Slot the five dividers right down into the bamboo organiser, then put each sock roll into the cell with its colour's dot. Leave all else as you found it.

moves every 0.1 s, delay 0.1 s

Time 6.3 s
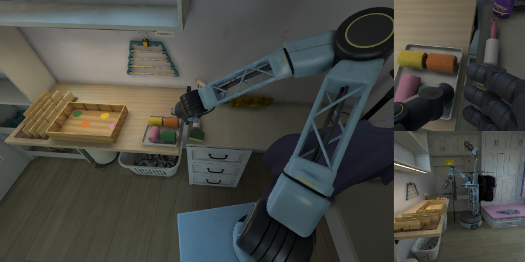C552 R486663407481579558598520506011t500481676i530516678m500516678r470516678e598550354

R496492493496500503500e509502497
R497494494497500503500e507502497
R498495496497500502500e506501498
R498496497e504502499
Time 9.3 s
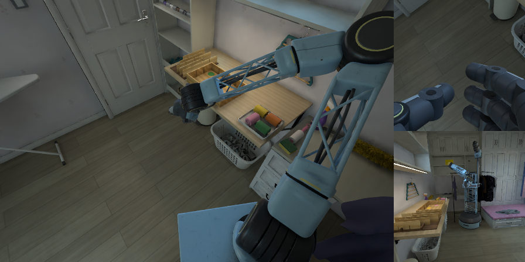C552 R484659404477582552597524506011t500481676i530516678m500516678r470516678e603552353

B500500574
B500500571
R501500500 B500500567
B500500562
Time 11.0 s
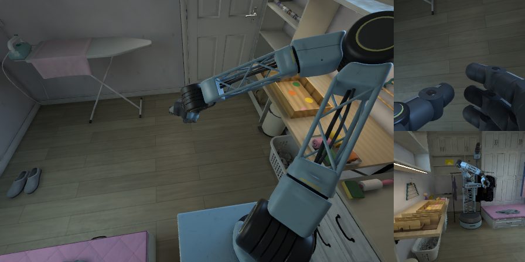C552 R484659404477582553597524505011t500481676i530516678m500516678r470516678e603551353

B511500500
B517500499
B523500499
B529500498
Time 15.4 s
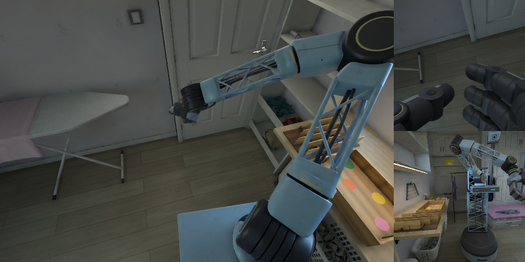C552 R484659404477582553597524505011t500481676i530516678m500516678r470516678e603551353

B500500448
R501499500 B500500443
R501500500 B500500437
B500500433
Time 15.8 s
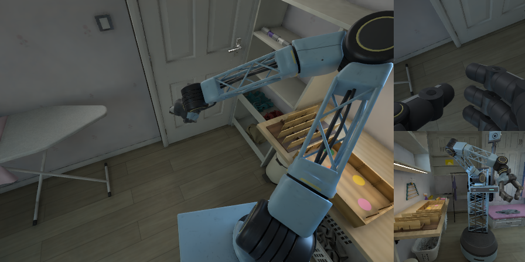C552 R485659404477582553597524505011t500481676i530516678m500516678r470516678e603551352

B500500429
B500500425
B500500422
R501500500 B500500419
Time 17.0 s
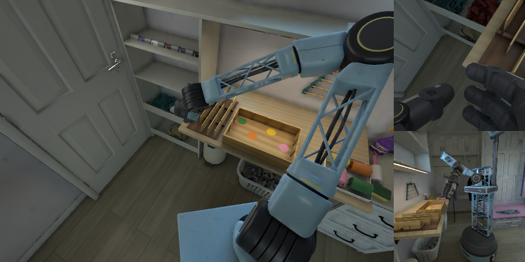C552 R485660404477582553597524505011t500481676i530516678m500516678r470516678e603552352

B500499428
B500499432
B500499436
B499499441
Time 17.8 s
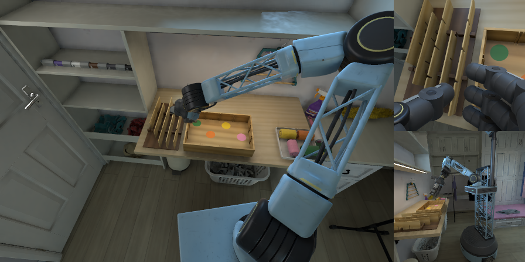C552 R485659404477582553597524505011t500481676i530516678m500516678r470516678e603551352

B499499473
B500499480
R499500500 B500499487
R498500500 B500499494
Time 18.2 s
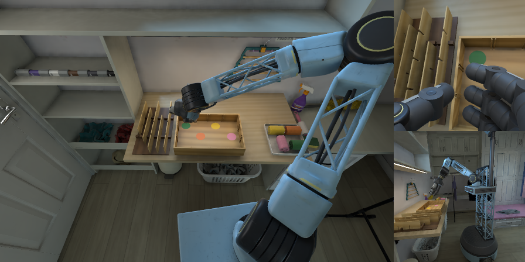C552 R485659404477582553597524505011t500481676i530516678m500516678r470516678e603551352

hold
hold
hold
R491500504499500500500 B500500500
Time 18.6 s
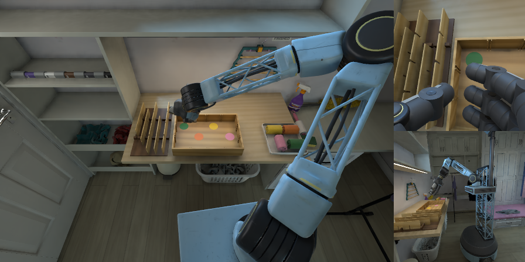C552 R484659404477582553597524505011t500481676i530516678m500516678r470516678e603551353

R479500508497499500500
R467500514495499500500
R460500517494499499500e469510525
R455501519492499498500e462516530
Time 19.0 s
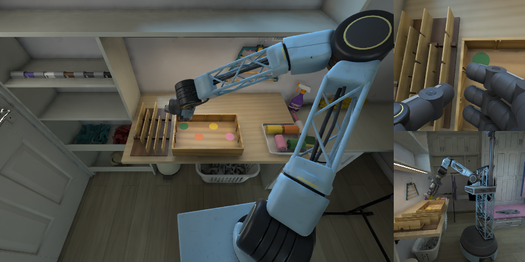C552 R477660407477584549597524505011t500481676i530516678m500516678r470516678e596553357

R452504519491498497500e457520532
R452508518489499494500e450522532
R456512515487500492500
R459515512486500490500
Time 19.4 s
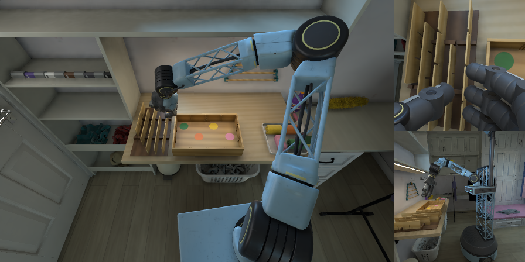C552 R458662414481591537598519503011t500481676i530516678m500516678r470516678e578560370

R464516511486500489500
R466516509487500489500
R467517509487500489500
R470516508488500490500
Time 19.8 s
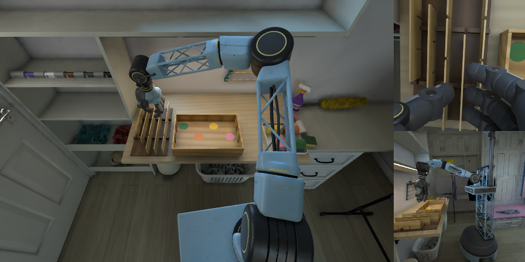C552 R442669419496598517600504500011t500481676i530516678m500516678r470516678e554572380

R474514507490500491500
R482510505493500494500
R487506503495500496500
R494503502
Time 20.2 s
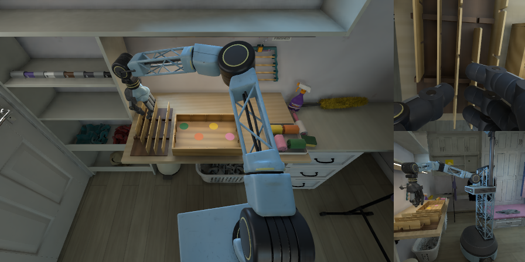C552 R432675421509600502600491501011t500481676i530516678m500516678r470516678e534583384

hold
hold
hold
R502509501
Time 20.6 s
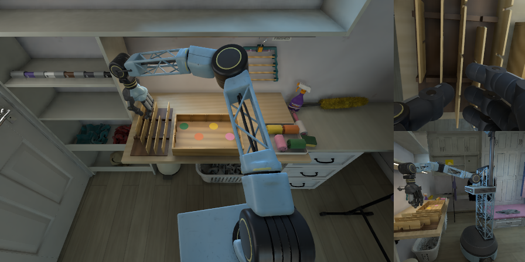C552 R430676421511599500599489501011t500481676i530516678m500516678r470516678e530585384

R504519502
R507529503
R507533504500501500500
R507536503
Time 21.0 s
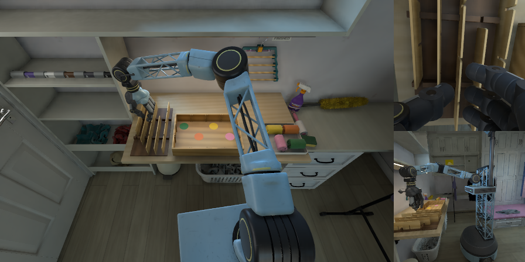C552 R432683422511599500599489501011t500481676i530516678m500516678r470516678e531588385

R506536503
R504530503
R502524502e500515504
R501518501e500512503
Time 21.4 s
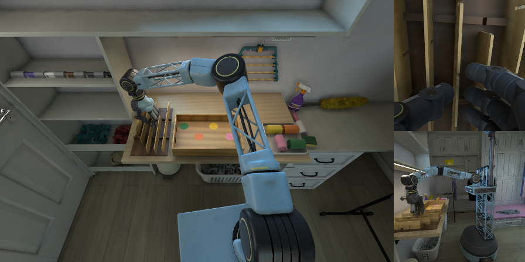C552 R434697423511599500599489500011t500481676i530516678m500516678r470516678e531595387

R500514501e499509502
R500508501e499505501
Re500500500
hold
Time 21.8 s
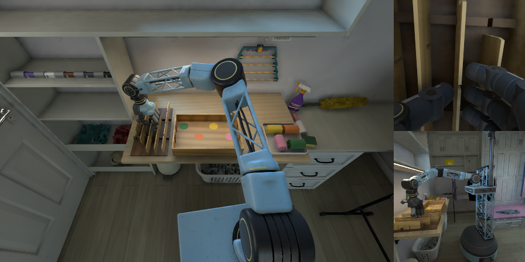C552 R434703424511599500599489500011t500481676i530516678m500516678r470516678e531599388

hold
Rt500501500i500499500m500499500r500499500
Rt500505500i500496500m500496500r500496500
hold
Rt500505500i500496500m500496500r500496500
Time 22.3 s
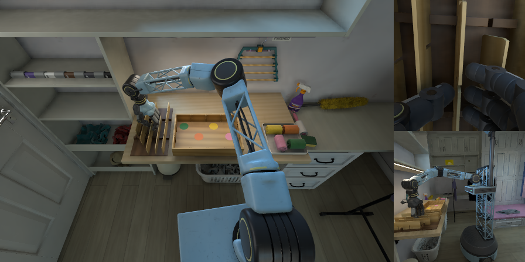C552 R434703424511599500599489500009t500483676i530515678m500515678r470515678e531599388

Rt500505500i500496500m500496500r500496500
Rt500505500i500496500m500496500r500496500
Rt500501500i500501500m500501500r500501500
Rt500511495i500495498m500495498r500495498
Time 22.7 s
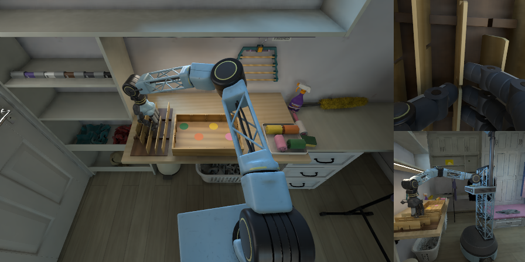C552 R434703424511599500599489500001t500487677i530511678m500511678r470511678e531599388

Rt500522488i500489495m500489495r500489495
Rt500529483i500484493m500484493r500484493
R500498500m500484493r500484493
R500488500i500484493m500484493r500484493
R500476500
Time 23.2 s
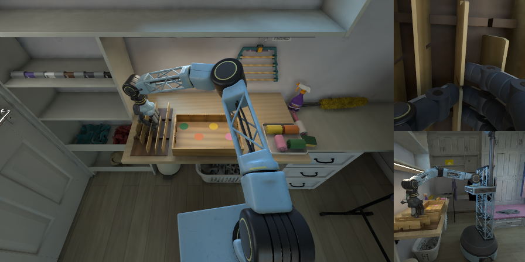C552 R434703424511599500599489500000t500489675i530510678m500510678r470510678e531599388

R501463500
R502456499
R508455499500496499500
R517460499500491499500
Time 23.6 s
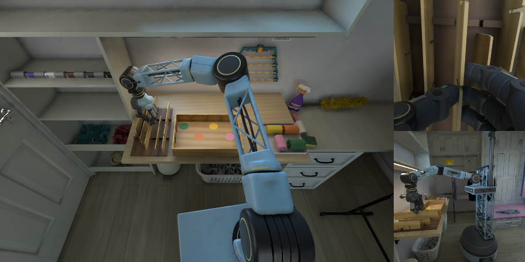C552 R434690424511599500599489500000t500489675i530510678m500510678r470510678e533591386

R527475500500486499500e528487498
R533490501499483500500e534494500
R536500500499481500500
R536500500499481499500
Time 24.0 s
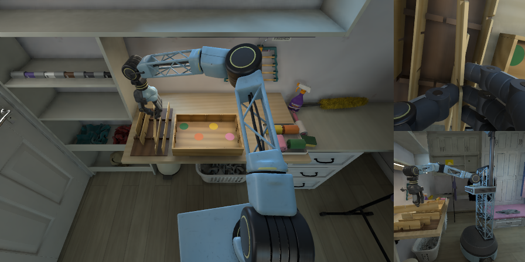C552 R444679424511599502598488518000t500489675i530510678m500510678r470510678e543584385

R536499499499481499500
R536499500499482499500
R537500501499482499500
R536499500499481499500
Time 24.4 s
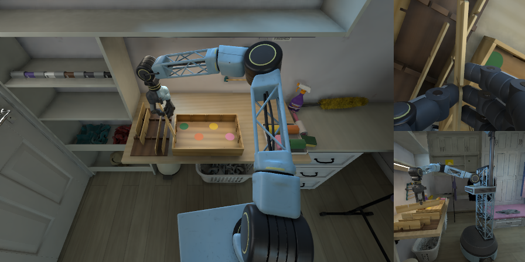C552 R459679424511599504589488544000t500489675i530510678m500510678r470510678e558582384

R536499500499481499500
R536499500499481499500
R536499500499481499500
R536499499499481499500e536503492
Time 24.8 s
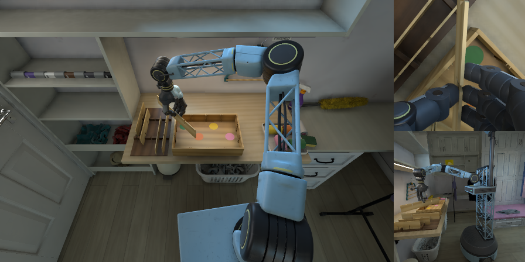C552 R474678424511599506573488567000t500489675i530510678m500510678r470510678e572580382

R536499499499482499500e537502490
R536500500499482500500
R535499500499481500500
R536499500499481499500
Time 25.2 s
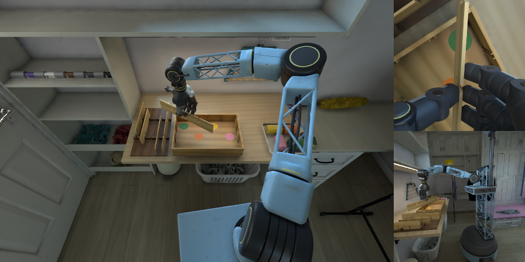C552 R489678424510599508552488584000t500489675i530510678m500510678r470510678e587581378

R537499500500482499500
R536499500500482499500
R535499499499481499500
R535499500499481499500
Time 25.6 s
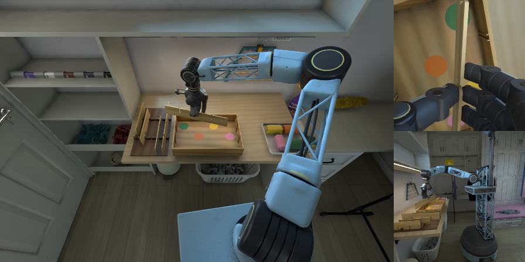C552 R504678424508599510527488595000t500489675i530510678m500510678r470510678e601580372

R532500500499483500500
R528500500499486500500e526508487
R518505500499491499500e517509493
R509510500500495499500e508507498
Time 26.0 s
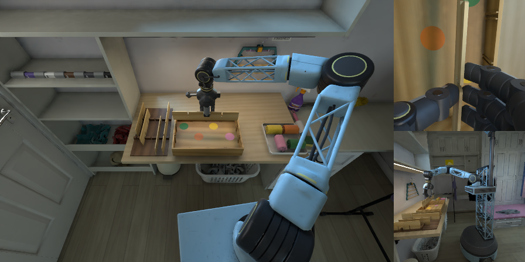C552 R517677425506599511503489599000t500489675i530510678m500510678r470510678e613582365

R503509500e502503500
hold
hold
hold
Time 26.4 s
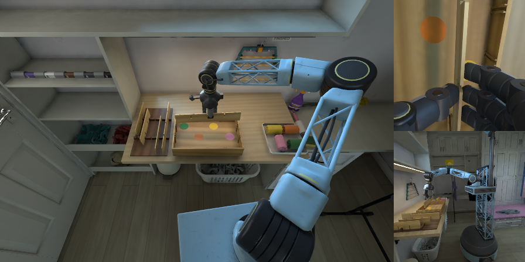C552 R520680424506599511498489599000t500489675i530510678m500510678r470510678e615584365

R499500500497500500500
R498501499495500500500
R498502499493501500500
R498502499493501500500
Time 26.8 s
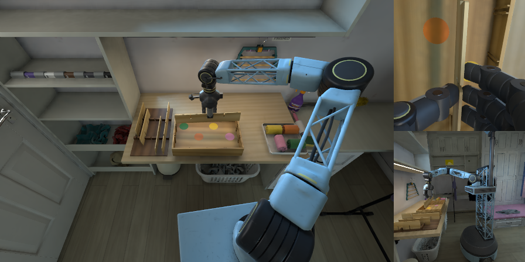C552 R519681424506600506498494600000t500489675i530510678m500510678r470510678e614585366

R499501500494501500500
R499502499495500500500
R499506499497500500500
R500511500
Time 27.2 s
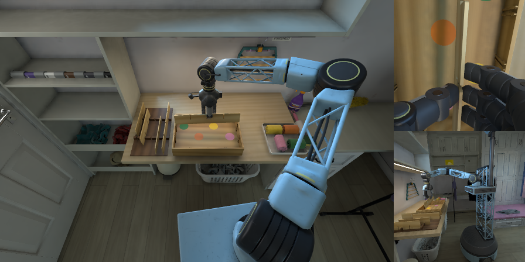C552 R519682424506600498499502600000t500489675i530510678m500510678r470510678e612587368

R500512500
R500510500
R499506500
R498504500
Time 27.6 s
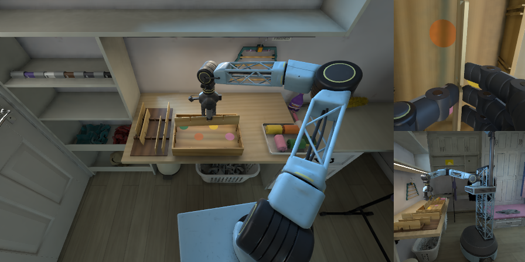C552 R519686424507600497499503600000t500489675i530510678m500510678r470510678e612590369

R499504500500500502500
R500506500500500504500
R501508500500500504500
R500507500500500504500
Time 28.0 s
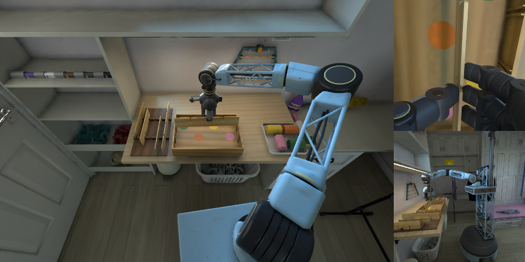C552 R519689424503600497499503600000t500489675i530510677m500510678r470510678e613592369

R499504499
R499502499t500526485
hold
R498500500
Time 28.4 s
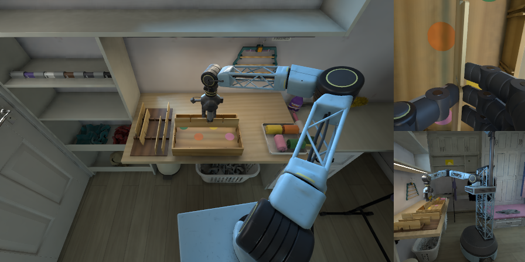C552 R519690424501600497499503600000t500489675i530510678m500510678r470510678e616594368

R498500500
R499502500
R500505500
R500511500
R500517500
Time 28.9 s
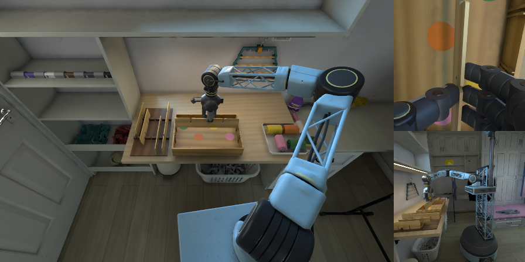C552 R520691424500600497499503600000t500489675i530510678m500510678r470510678e616594368

R500521500
R500522500
R500520502
R500519503e501514503
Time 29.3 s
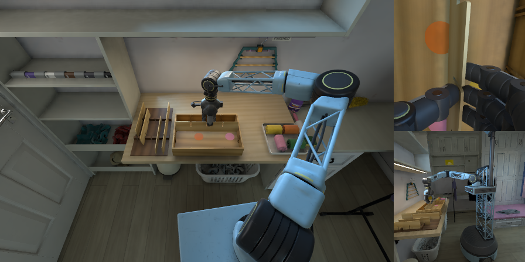C552 R520698423501600497499503600000t500489675i530510678m500510678r470510678e616598370

R500514504t500528484e499510503
Re500505501
hold
hold
